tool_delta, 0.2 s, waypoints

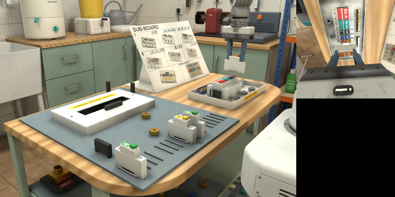R 351 223 1114, 0 100 0, -74 0 68, 44. Base. Camera 373, 0 34 94, 100 1 0

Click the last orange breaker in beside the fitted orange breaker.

R499501517500500501490 B500500500
